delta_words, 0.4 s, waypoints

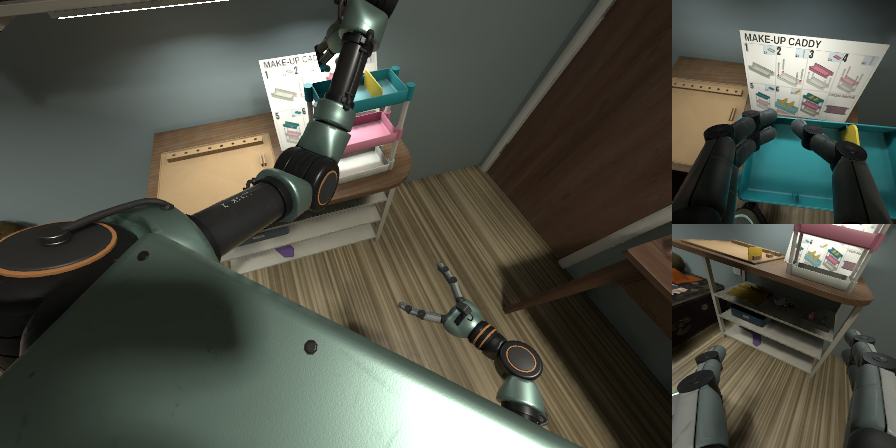R 233 641 190, -55 35 76, 74 -23 63, 126, tips 0 -75 146, 12 74 147, -12 74 147. L -8 309 659, -29 73 61, 92 4 39, 15, tips 0 17 145, 12 -16 147, -12 -16 147. Base. Camera 677, 0 86 52, 100 0 0

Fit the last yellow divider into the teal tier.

R tipaway 0 L left 115 down 29 near 27 tipaway 1 cw 2 tipleft 1 open 1t500500500i500501500m500501500 B500500500
